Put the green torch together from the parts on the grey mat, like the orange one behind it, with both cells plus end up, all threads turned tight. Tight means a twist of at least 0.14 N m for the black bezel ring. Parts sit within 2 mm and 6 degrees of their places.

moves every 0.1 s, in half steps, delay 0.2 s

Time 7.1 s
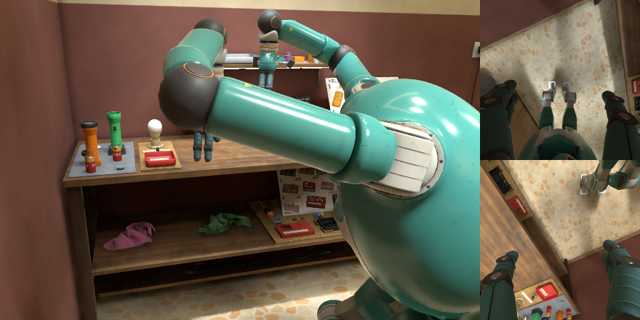C519 R521557561501600500487500401126t500425646i512574647m488574647e585527589 L484564464500600501513499599126t500575645i512426647m488426647e484526391

hold
R500496500 L500494500
R500484500e497496503 L500482500e499496504
R503468499499500502500e495484502 L500468500e500486504
R501456498e497470501 L500456500501500503500e503472503
R502448501e494464500 L502446501e507464505
R500450500e496460499 L502450501e507462505
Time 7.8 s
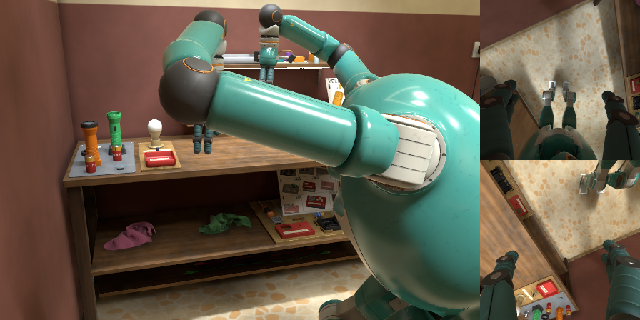C519 R521552561500600500487500401126t500425646i512574647m488574647e584525590 L484559464499600501513499599126t500575645i512426647m488426647e484524392

R500458500e503458499 L500458500e507462503
R500458500e505454498 L500456500e508460501
R501456498499500502500e508452497 L503456499e510458502
R501460498e508452497 L503460499499500502500e511458500
R500464500e508452497 L500462500e513460501
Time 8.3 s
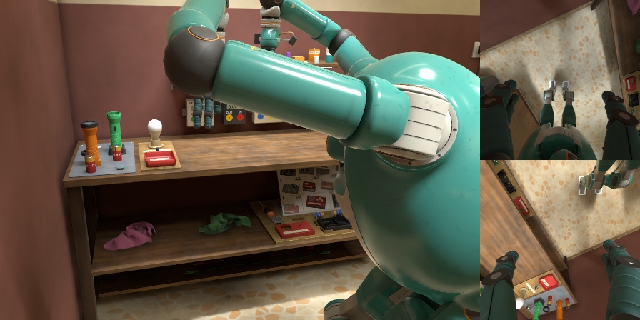C519 R521539561499600500486500401126t500425646i512574647m488574647e584514589 L484545464498600501513499599126t500575645i512426647m488426647e486514392

R500462500e510448495 L500462500e513460499
R500462500e511442494 L500464500e515460499
R498466499e514438491 L500466500501500498500e518460498
R496476499501498498500e515432489 L497478501e518466498
R496494500e512446490 L496496500499500497500e513482499
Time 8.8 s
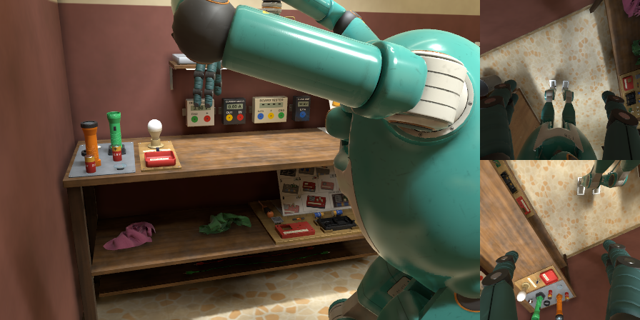C519 R522528561499600500486500401126t500425646i512574647m488574647e586500588 L485535464498600501513500599126t500575645i512426647m488426647e490503392

R496504500499500497500 L497506501499500497500e504500500
L498508499
hold
hold
hold
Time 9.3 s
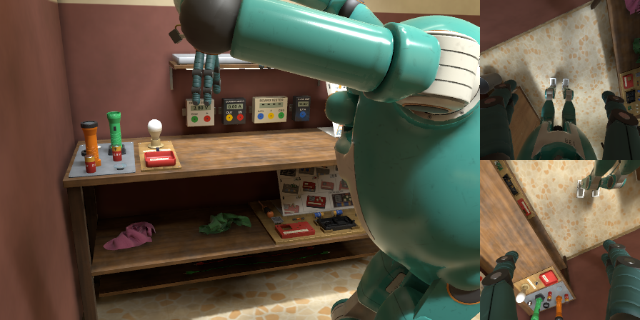C519 R521527561501600499487499401126t500425646i512574647m488574647e588490586 L484534464500600500513500599126t500575645i512426647m488426647e492499392

hold
R499500497
R498502493497498501500
R497506486494496500500
R497508480489496500500
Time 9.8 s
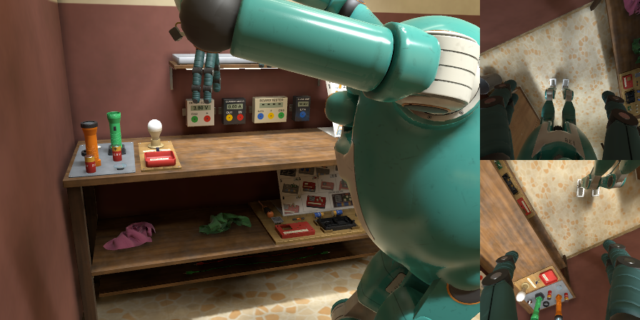C519 R521527560501600499487499401126t500425646i512574647m488574647e588490586 L484534464499600500513500599126t500575645i512426647m488426647e492499392

R495508474487494501500
R493510469485494501500
R491512462482494502500
R493512457478492500500 L500500500
R493512452476492501500
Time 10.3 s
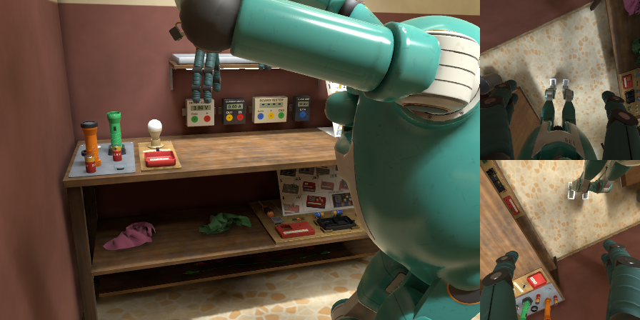C519 R519530553501599488492488401126t500425646i512574647m488574647e588490586 L484534464499600500513500599126t500575645i512426647m488426647e492499392

R490510449473496503500
R488508446471496504500e501494496
R489506444469498503500e502492494
R486502441466500504500e500492496
R482500442464504503500e499496497
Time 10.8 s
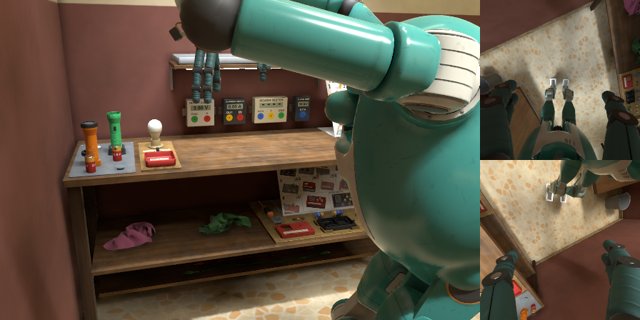C519 R517533539500593464497464407126t500425646i512574647m488574647e587489585 L484534464499600500513500599126t500575645i512426647m488426647e492499392

R478496445462508505500e501496498
R475492448462512505500e505494498
R470488454462516505500e503494497
R463484462461522506500e503498499
R456484470461528506500e504496500
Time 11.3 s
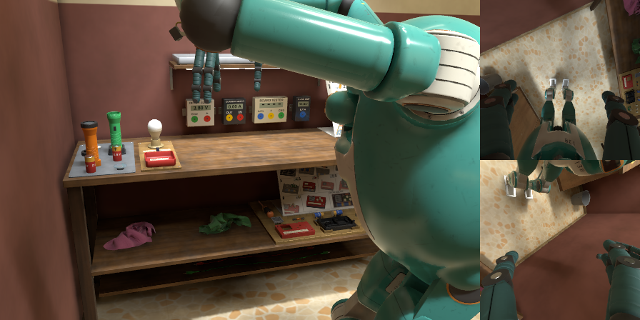C519 R511531523493576435492435424126t500425646i512574647m488574647e586486584 L484534464499600500513500599126t500575645i512426647m488426647e492499392

R451484483464534505500e505494498
R443486497466538504500e507494498
R437488512469544503500e507496498
R435492531471550502500e511492498
R437496547474554501500e514492497
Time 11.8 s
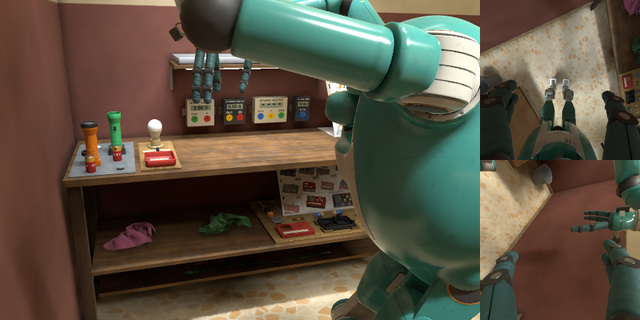C519 R497527518467550420477414455126t500425646i512574647m488574647e587484584 L484534464499600500513500599126t500575645i512426647m488426647e492499392

R441496554473558498500e517490496
R451494554472556494500e517492496
R464490548471552491500e519492496
R475492542470548489500e519492496
R484500541472546485500e519494496
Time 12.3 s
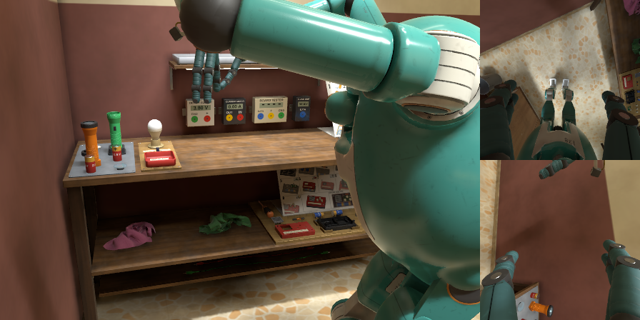C519 R481525532430533436461408494126t500425646i512574647m488574647e591482583 L484534464499600500513500599126t500575645i512426647m488426647e492499392

R492510542473546481500e520496497
R501520541473544477500
R513532539474540473500
R523540535474538468500
R532548527473536464500e521496495
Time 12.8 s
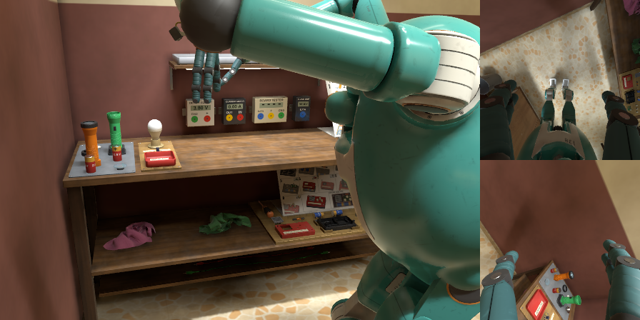C519 R479527544414534462453420536126t500425646i512574647m488574647e596481582 L484534464499600501513500599126t500575645i512426647m488426647e492499392

R540556518474532462500e520498497
R549560506475526460500e520502497
R557562496473522458500e522506500
R567562487474518456500e522508500
R574560481478512451500e518512503
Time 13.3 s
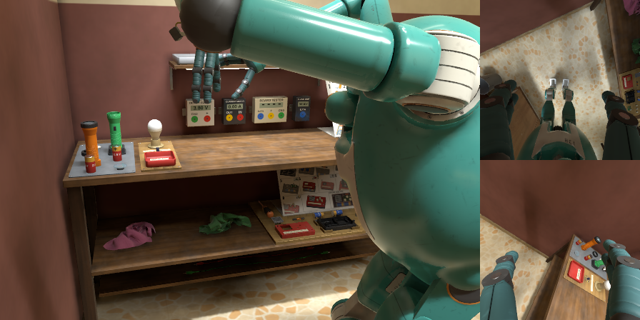C519 R490543550421556477445451568126t500425646i512574647m488574647e602481581 L484534464499600500513500599126t500575645i512426647m488426647e492499392

R573558483489504451500e510516506
R562546494501494458500e503518508
R550534510514486465500e496516509
R538524523520482469500e489516511
R532518529523480473500e488514510
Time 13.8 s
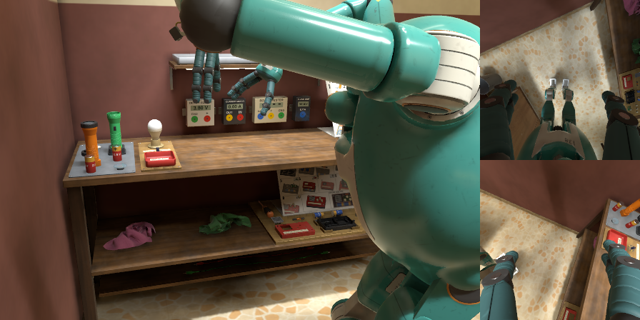C519 R509557547448581474435483574126t500425646i512574647m488574647e606484582 L484534464499600501513500599126t500575645i512426647m488426647e492499392

R530514533523482474500e486512508
R528508534521482478500e488512508
R526502533519482479500e489510506
R526500532517484479500e487508506
R526502527516486480500e487508506
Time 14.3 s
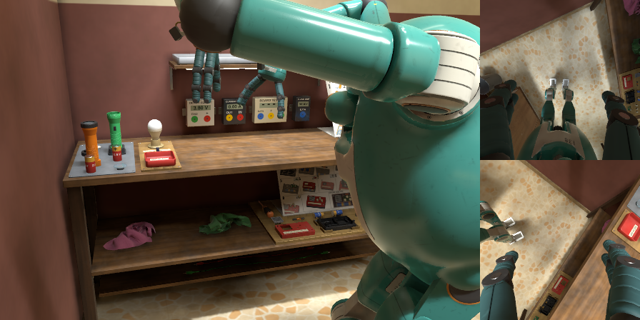C519 R518561555473595484420486558126t500425646i512574647m488574647e604488584 L484533464499600501513500599126t500575645i512426647m488426647e492499392

R520496525515488484500e490506505
R521496523513490483500e490506505
R518496520510492485500
R515494517509492486500
R514496514506492490500
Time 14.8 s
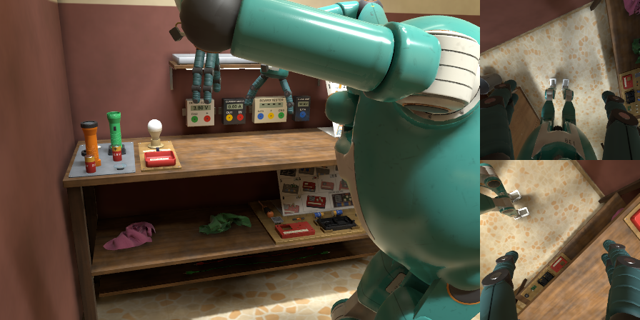C519 R525561562491599495412494546126t500425646i512574647m488574647e601490586 L484534464499600500513500599126t500575645i512426647m488426647e492499392

R511496511505494491500
R507496509505496493500
R506498507
R503500503501500498500
R502500501501500498500
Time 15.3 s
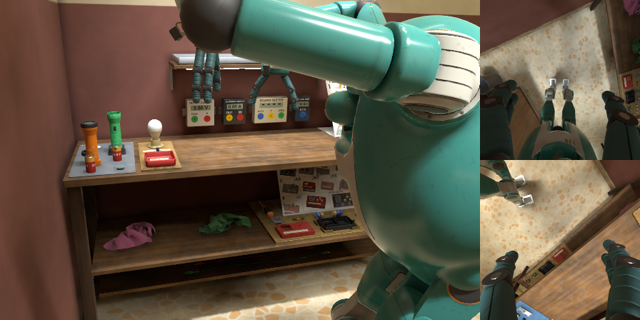C519 R528560566499600500409499541126t500425646i512574647m488574647e600490586 L484534464499600500513500599126t500575645i512426647m488426647e492499392

hold
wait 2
B501499501
B502496503
B504493506
B507490510
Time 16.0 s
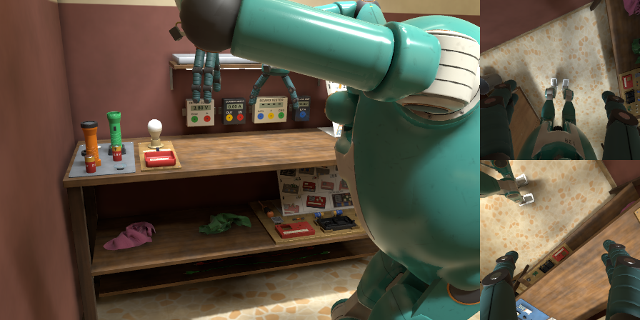C519 R529560566500600500409500541126t500425646i512574647m488574647e599490586 L484534464499600501513500599126t500575645i512426647m488426647e492499392

B510487513
B512483516
B513480518
B515478521
B517475523
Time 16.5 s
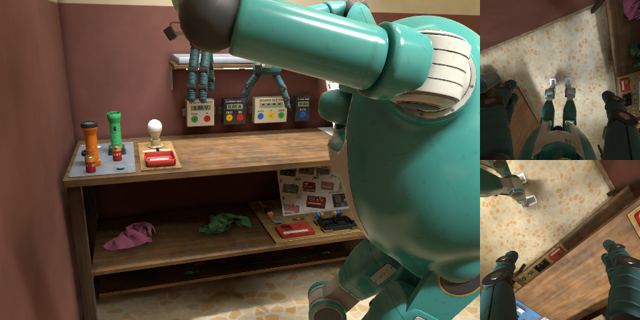C519 R521560570500600500407500537126t500425646i512574647m488574647e590490593 L480534466499600501509499600126t500575645i512426647m488426647e491499395

B519473526
B520471528
B522469530
B523467531
B524465533
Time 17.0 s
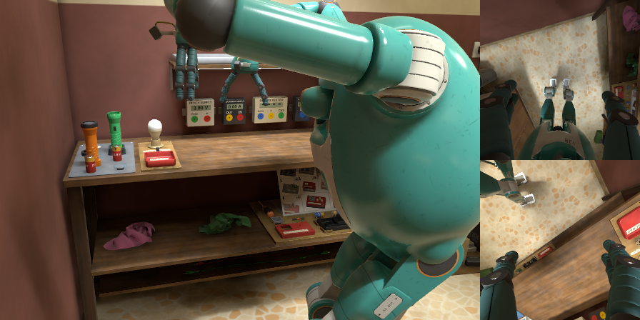C519 R502560578500600500404500529126t500425646i512574647m488574647e570490607 L471534470499600500500500600126t500575645i512426647m488426647e489499401

B525464534
B526463535
B527463536
B527462536
B527462536
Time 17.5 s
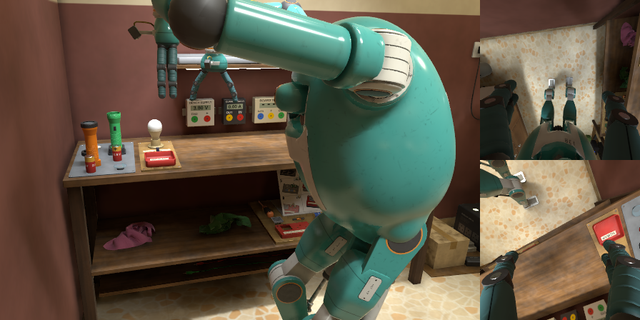C519 R476560586500600500401500516126t500425646i512574647m488574647e539490623 L459534475499600500487500599126t500575645i512426647m488426647e485499408

B527462536
B527462536
B527462536
B526464535
B525465534
